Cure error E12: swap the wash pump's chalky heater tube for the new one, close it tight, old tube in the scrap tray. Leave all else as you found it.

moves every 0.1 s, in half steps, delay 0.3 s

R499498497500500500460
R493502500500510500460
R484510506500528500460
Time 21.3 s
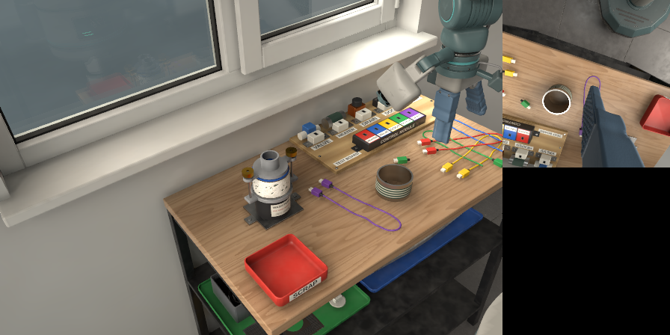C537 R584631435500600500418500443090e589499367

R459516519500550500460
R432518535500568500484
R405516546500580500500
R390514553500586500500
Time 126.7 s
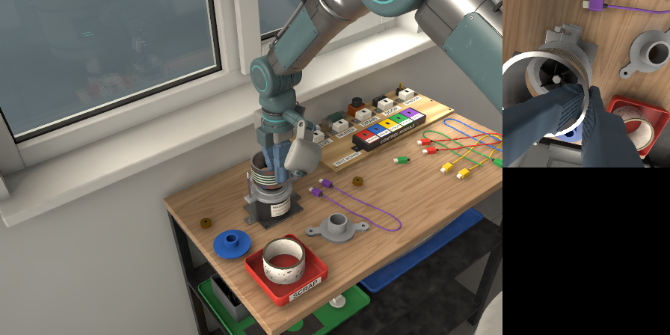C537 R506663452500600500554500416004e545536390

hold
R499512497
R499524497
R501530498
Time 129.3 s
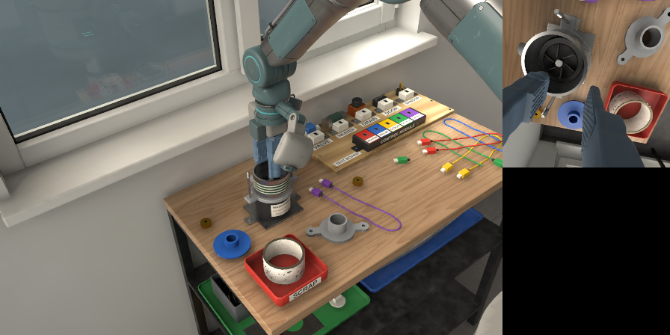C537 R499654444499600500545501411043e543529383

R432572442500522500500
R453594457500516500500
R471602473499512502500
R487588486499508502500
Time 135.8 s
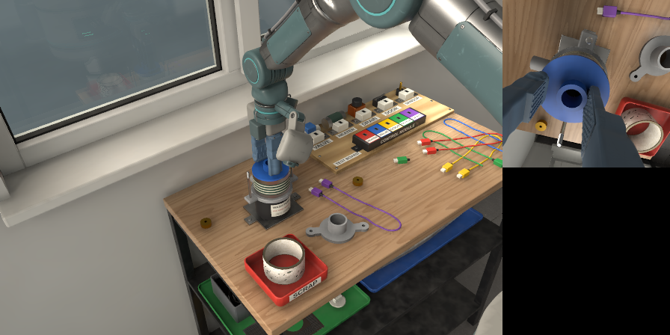C537 R503661457500600500554500416043e544540392

R504480493500500500510
R504466493502502501500
R508460491500506500500
R527466479500514500500
R551484463500524500500
R579504444500534500500
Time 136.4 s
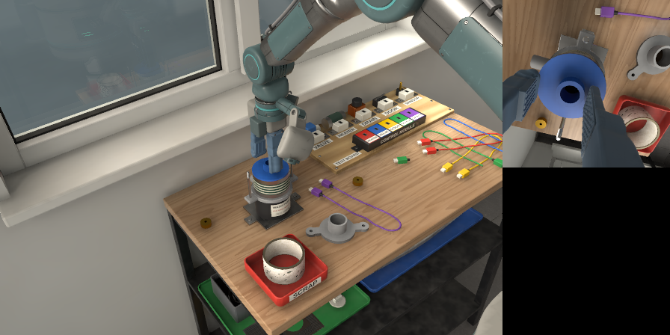C537 R504657456500600500554501416053e545536390

R597520431500538500500
R602542427500540500500
R596560428498538499500
R581582440499532498500
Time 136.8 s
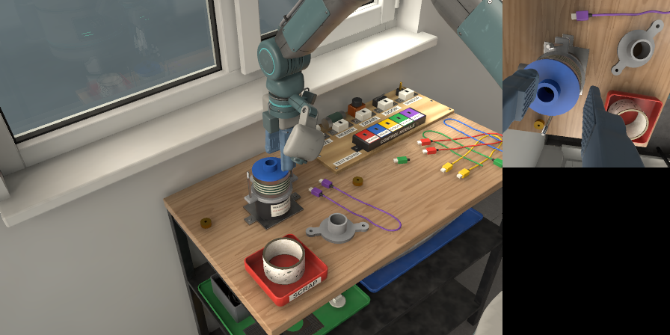C537 R515656448500600500537501407053e552525386

R562590456498528498500
R536582473498518500500
R516558485500510500500
R504530494
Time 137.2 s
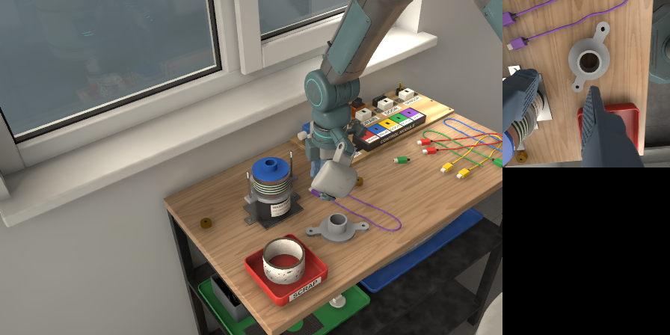C537 R533670435500600501513501401053e556526389

R500508496500502500500
hold
hold
R502510500
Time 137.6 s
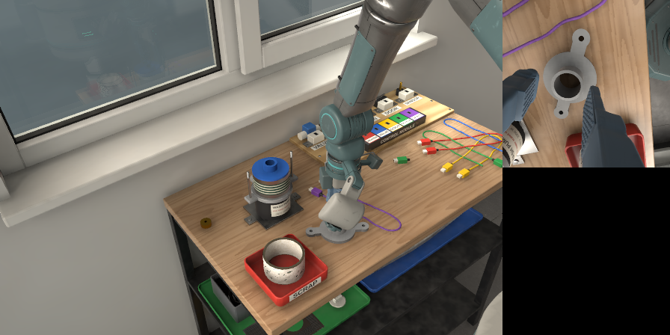C537 R537680432500600500506500400053e555531392

R502522500
R500532498
R498532498
R500528500
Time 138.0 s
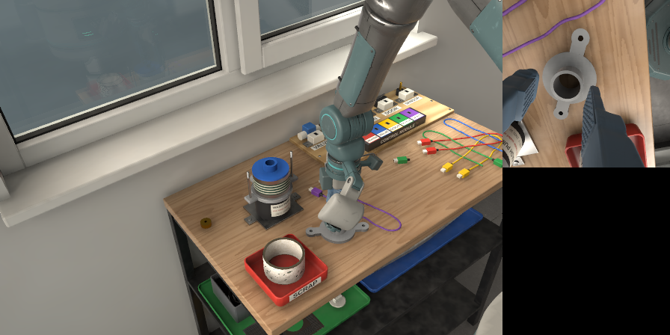C537 R537682432500600500505500400053e555533394

R502518502
R502508504
R500504504
hold
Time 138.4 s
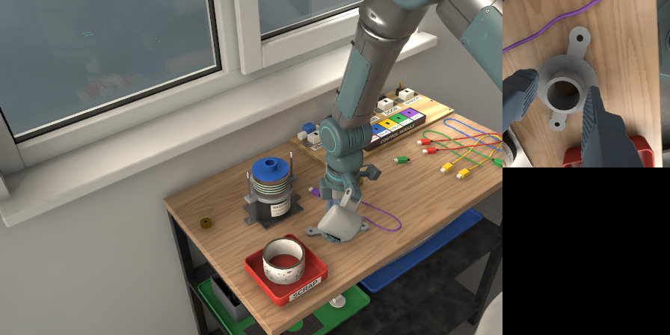C537 R537688433500600500505500400053e554538396

R500498500
hold
R500498498502500498460
R500498498502500498460
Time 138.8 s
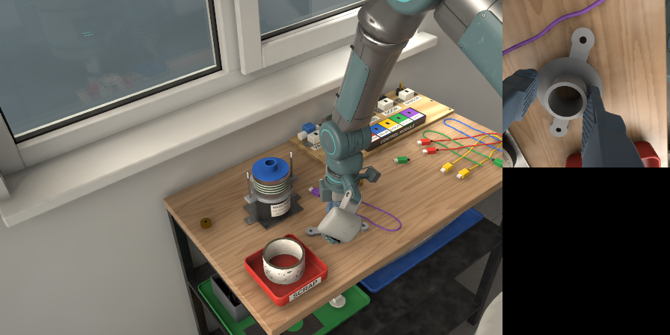C537 R537690434500600500505500400053e554539397

R500498498500500500460
hold
R500498498500500500460
hold
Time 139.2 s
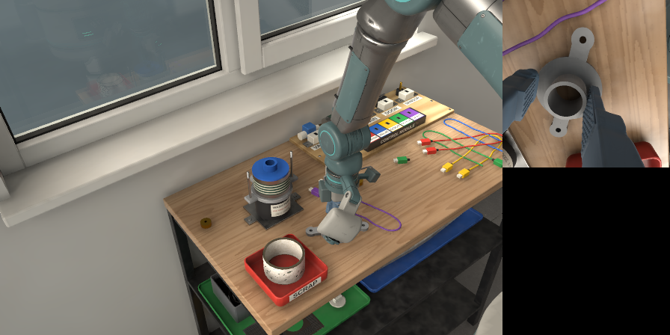C537 R537690434500600500505500400046e554539397

hold
hold
hold
hold
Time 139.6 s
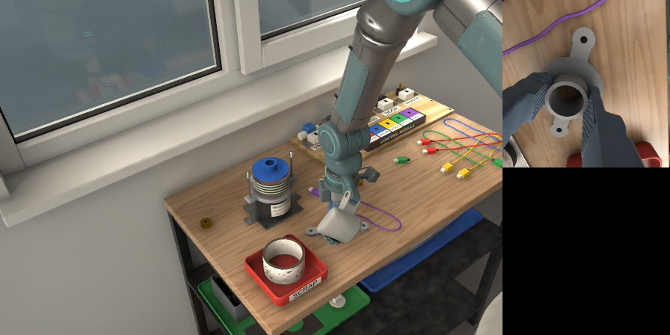C537 R537690434500600500505500400040e553539397

R502488498
R500478498
R500462498
R498446500500498500500
R490422506500492500500
R479402513500486500500
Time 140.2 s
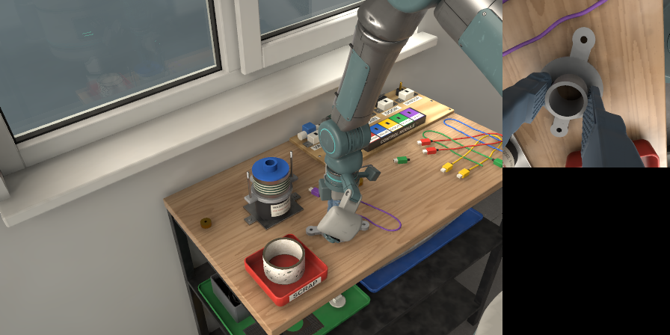C537 R537687434500600500505500400040e554536395

R460394525500480500500
R442398536500474500500
R427410548500470500500
R419420554500468500500
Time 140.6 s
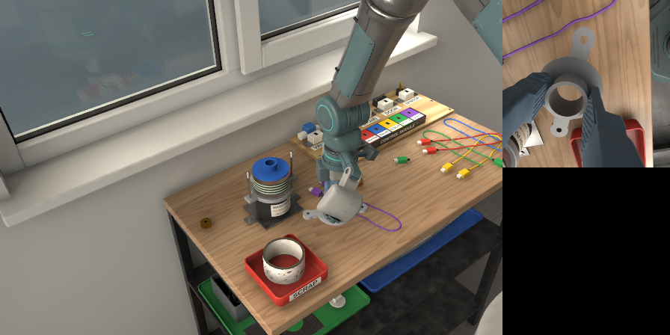C537 R534671436500600500512500401040e556525388

R411434558500466500500
R411450558500464500500
R426474549501468503500
R444492536501474503500
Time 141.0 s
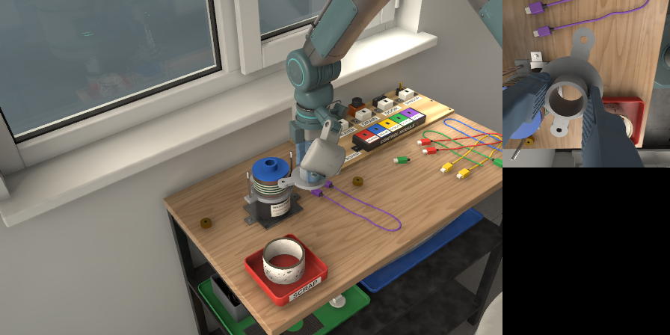C537 R519653446500600500533500406040e552524385

R470510518502484501500
R489518507502490501500
R500514500
hold
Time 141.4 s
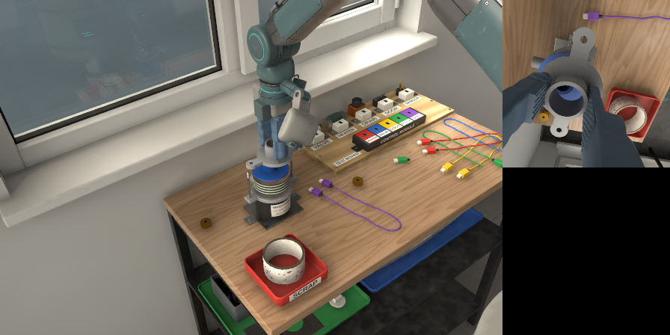C537 R504649456500600499552499415040e546532388

R502498497
hold
hold
hold
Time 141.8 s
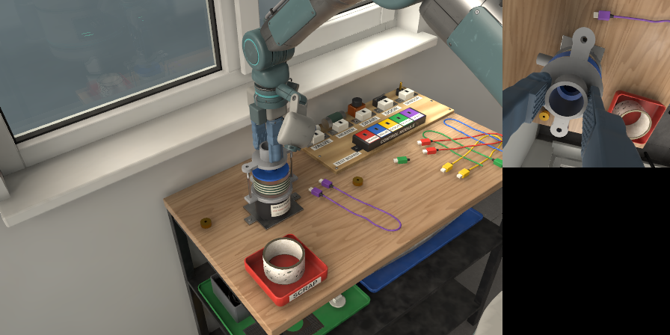C537 R504651456500600500554500416040e546533389

R501504498
R501510498
R501512498
R501508498
R501504498
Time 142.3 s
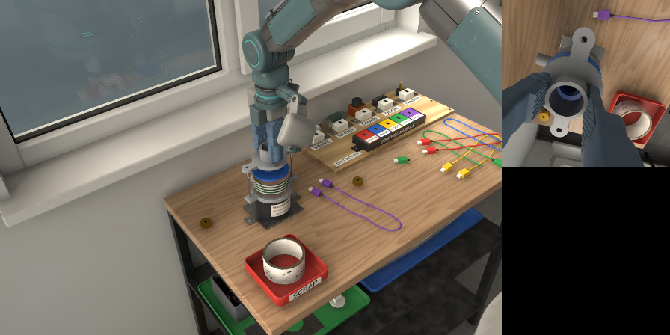C537 R504653456500600500554500416040e546534389

hold
hold
hold
R501502498
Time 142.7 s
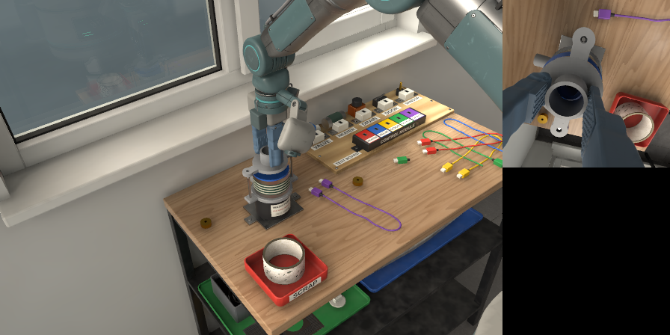C537 R504655456500600500554500416040e545535390

R501510498
R501514498
R501512498
R501508498
R501506498500500500512
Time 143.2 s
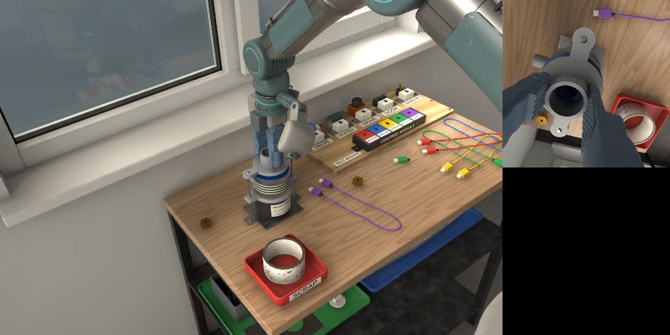C537 R504657456500600500554500416040e545536390

R501502498
hold
hold
hold
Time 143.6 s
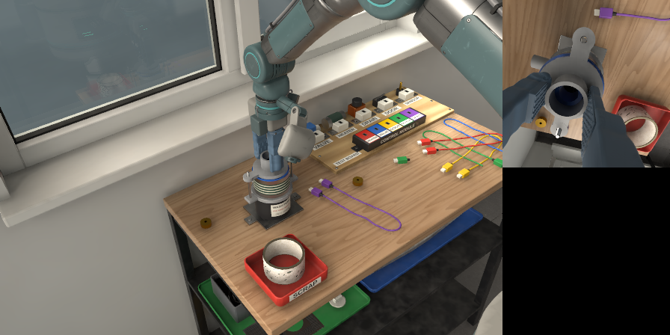C537 R504658456500600500554500416048e545537391

hold
R503490495
R504480493
R504464493
R499452494500502500482
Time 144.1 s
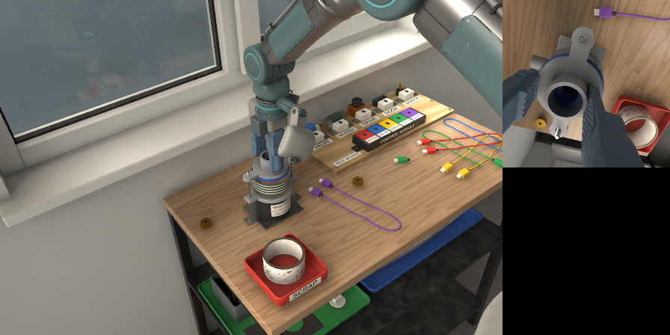C537 R504658456500600500554500416053e545537390

R485456493500506500500
R464472489500512500500
R432496481500518500500
R403514476500522500500
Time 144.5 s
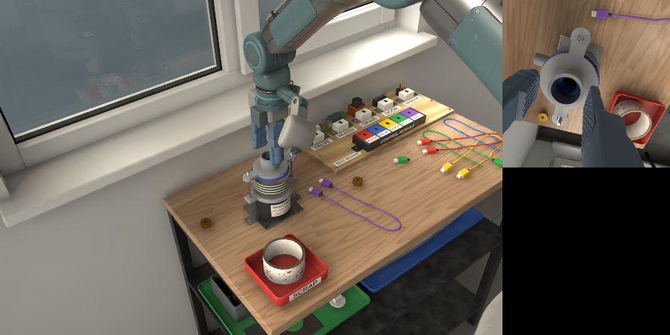C537 R503650455500600500553500415051e546532388

R386536471500522500500
R385550471500522500500
R394570474500522500500
R404584476502520501500
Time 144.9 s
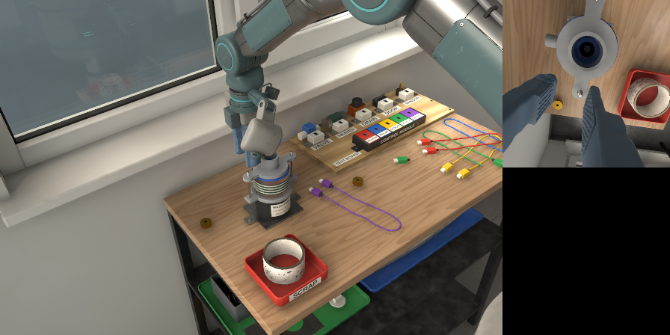C537 R485653451500600500540500408035e536540386

R427600480501516503500
R448604485501514502500
R475588493501510502500
R490562498
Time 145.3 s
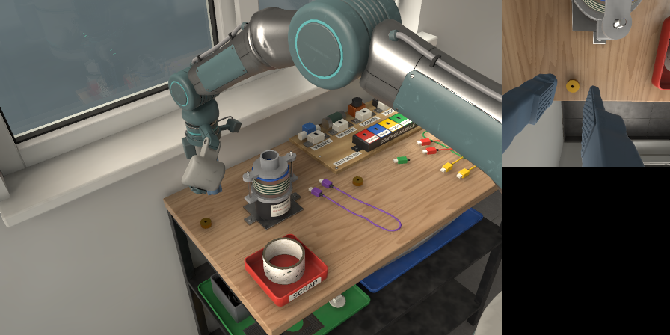C537 R465670447501600500527500404035e523560386

R500530500
R504510499500500502500
hold
hold
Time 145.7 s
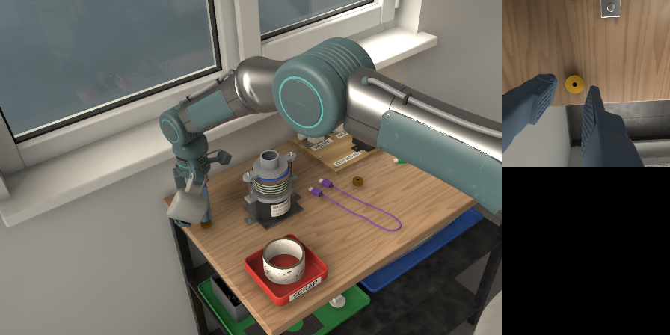C537 R461684446501600500522500403035e520573386

hold
hold
hold
R504496499
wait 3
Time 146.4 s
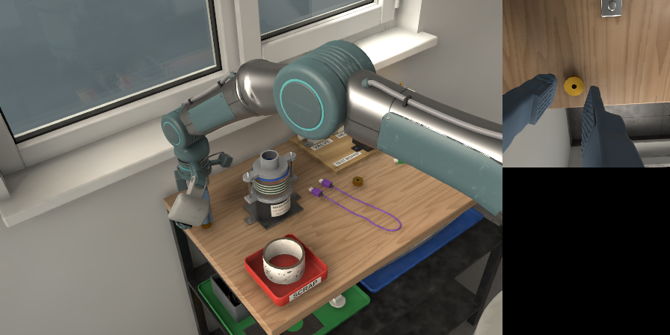C537 R462684446500600500522500403035e521573386

R500508498500510500500
R500520500500518500500
R500528498500516500500
R502528500
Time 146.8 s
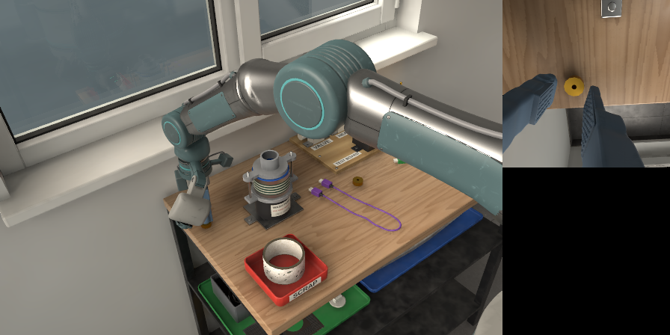C537 R462684446500600500520500402035e520574386

R502524500
R502518500
R502510502
R502504502
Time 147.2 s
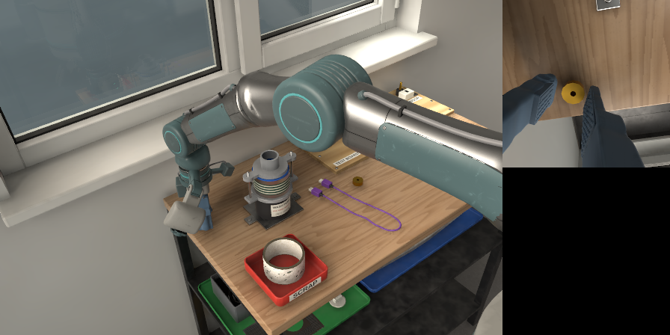C537 R461691446501600500513500401035e520580387

R504500502
hold
hold
R502496498500500500465
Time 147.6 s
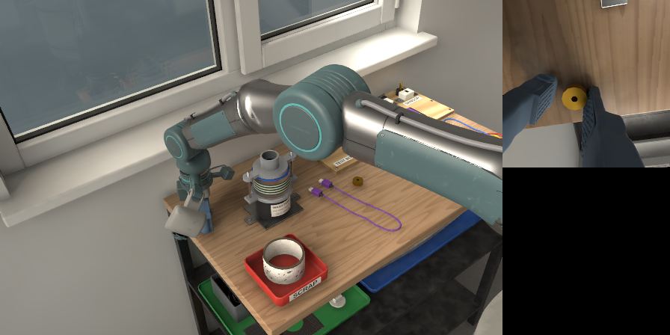C537 R461693447500600500513500401035e520582387

hold
hold
hold
hold
hold
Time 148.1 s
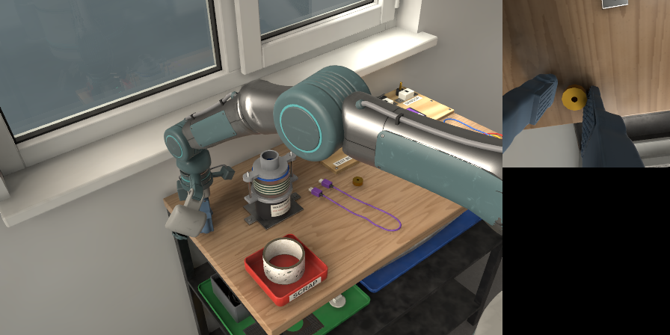C537 R461693447501600500513500401025e520582387

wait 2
R504488499
R504476499
R502456498502496502500
R506440499500488502500
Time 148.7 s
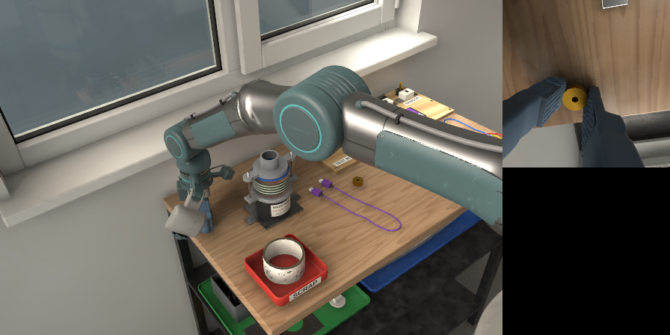C537 R461692447501600500513500401025e520582387

R518414503500462500500
R535396506500434500500
R557386511500408500500
R574390514498394499500
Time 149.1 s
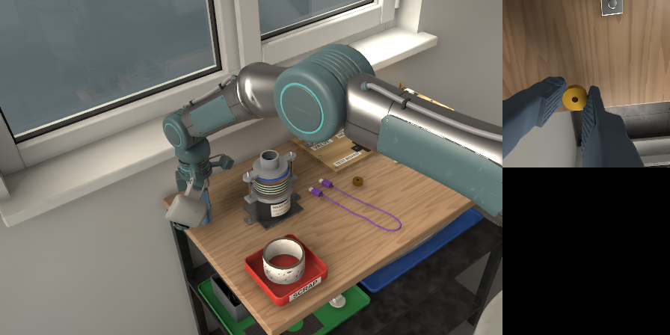C537 R462681447500600500525500403025e521571387

R584402518499386497500
R584414520500384497500
R583432519499384498500
R576450516500390500500
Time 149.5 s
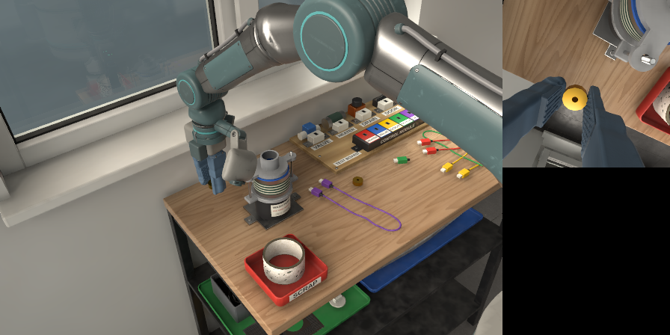C537 R475660450499600500582501443025e530548386

R557478512500408500500
R534502506500430498500
R516524501500460498500
R504532499
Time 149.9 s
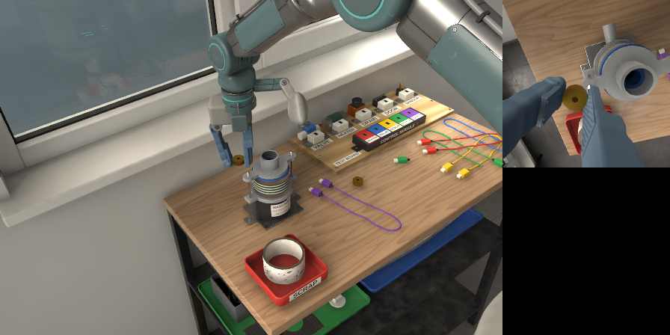C537 R490650453499600500599501516025e539537387

R503520499
hold
hold
hold
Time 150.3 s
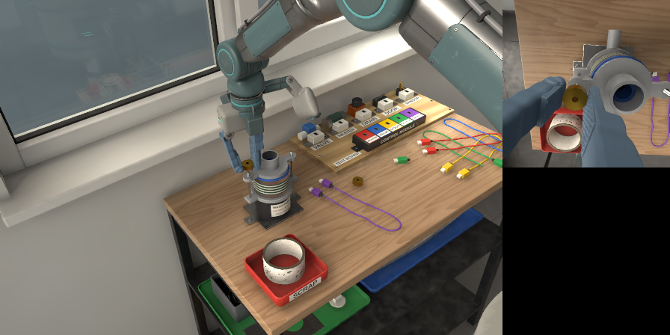C537 R492655454500600500594500533025e539539388

hold
R501498498
R499498497
hold
R499498496
hold
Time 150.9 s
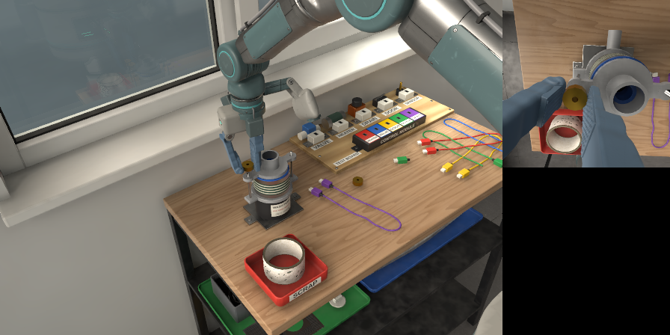C537 R492655454500600500594500533025e539539388

hold
hold
R503502499
R503506499
R503508499
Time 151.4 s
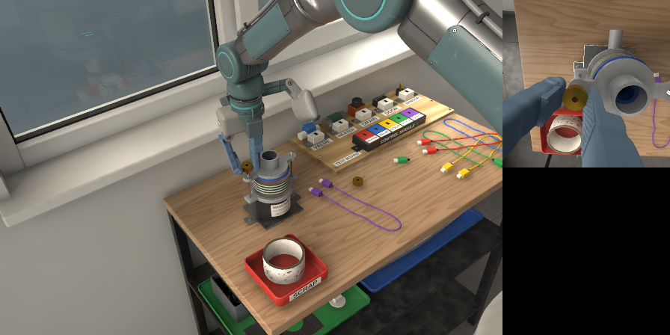C537 R491655453500600500594500533025e539539388

R500504500
hold
R501498498
hold
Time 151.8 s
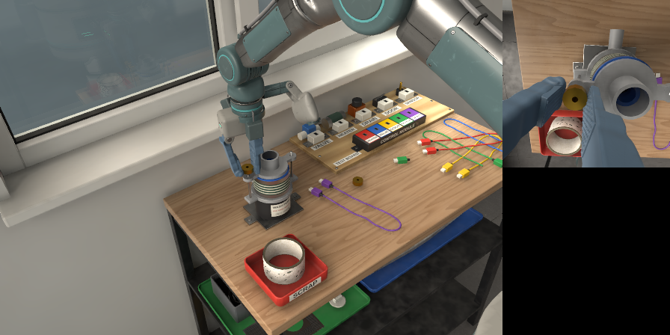C537 R491657453500600500594500533025e539540388

hold
R503500499
R503504499
R503506499
R501502498500504500500
R501500496502526501500
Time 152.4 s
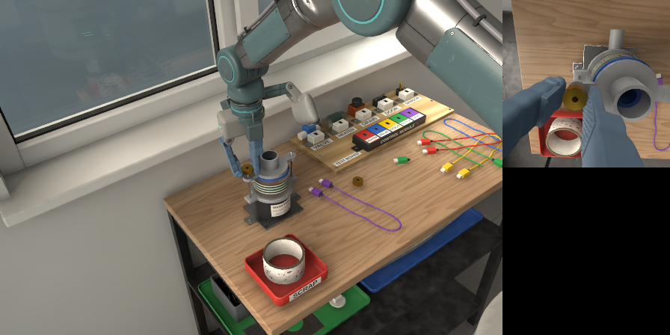C537 R492658453500600500594500533025e539541389

R502500494502554501500
R501500490500586500500
R500500488500608500500
R496500488500620500500
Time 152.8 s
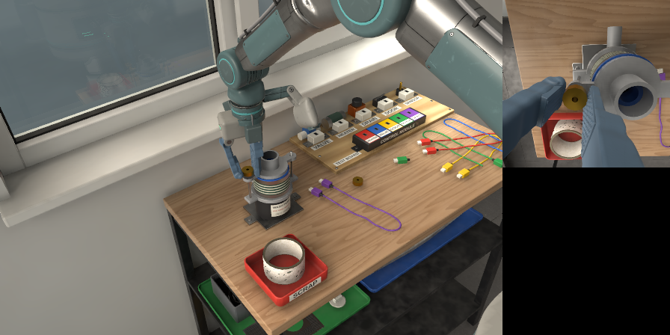C537 R492658453500600501599500515025e538540388

R495500489498622500500
R493500490498622501500
R491500492500622500500
R490500494500622500500
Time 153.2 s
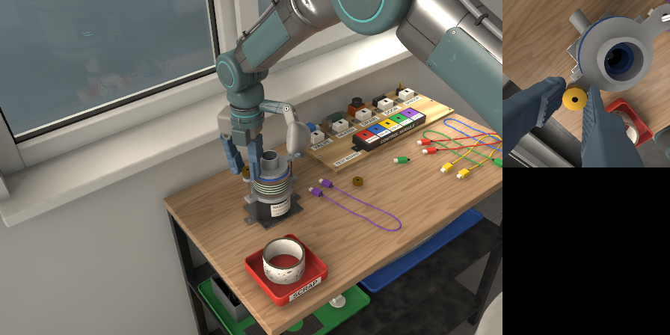C537 R491658450500600500580500439025e538539387

R488500496500622500500
R489500501499622502500
R490500503500622502500
R491500506500622500500
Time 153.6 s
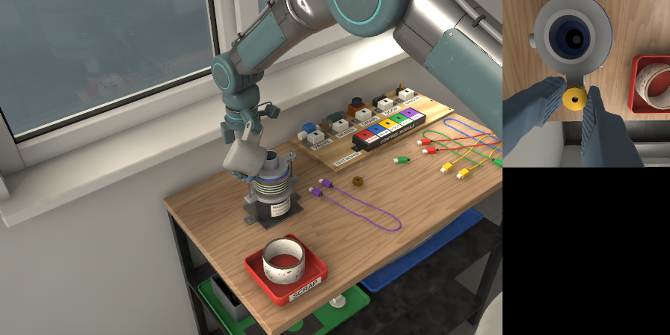C537 R489658449501600500506500400025e537540387

R492500507500622500500
R494500509501622502500
R497500511503624500500
R500500512503624499500
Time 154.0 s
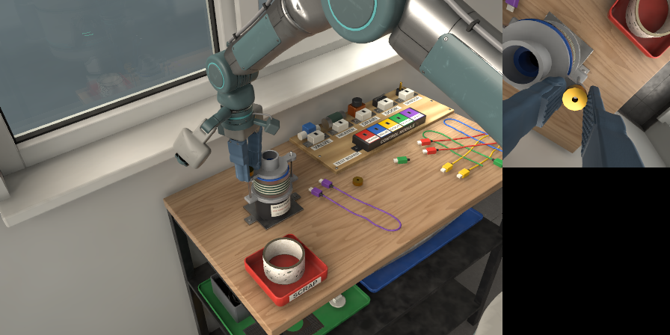C537 R486658450500600499428500431025e536542387

R503500511503622499500
R505500511500622498500
R507500511500622498500
R510500509501622497500
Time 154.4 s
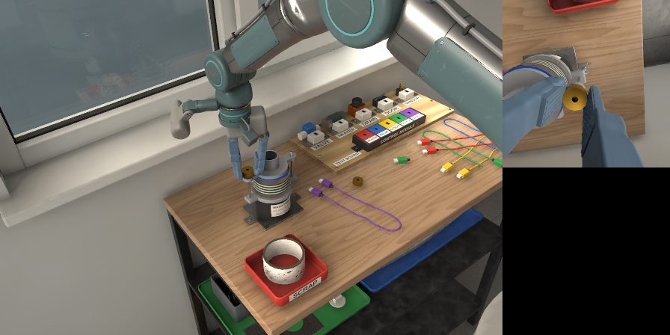C537 R485658453500600500401500511025e535544388

R511500507501622497500
R513500505500622497500
R513500502499618497500
R513500501499600497500
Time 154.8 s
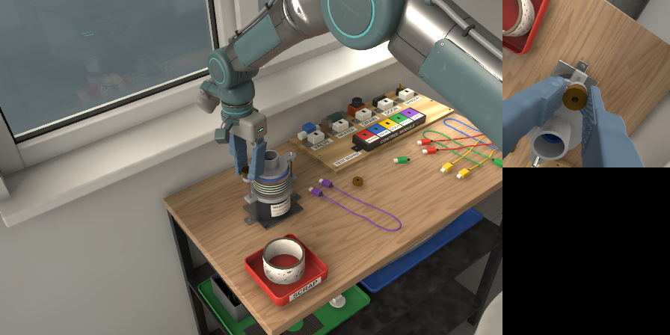C537 R487658455499600500444500583025e536545389

R511500498500574498510
R506500498500542498506
hold
hold
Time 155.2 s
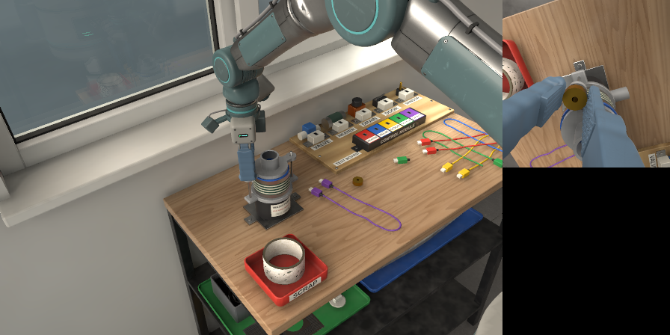C537 R489658456499600501512499599025e537544389

hold
hold
hold
hold
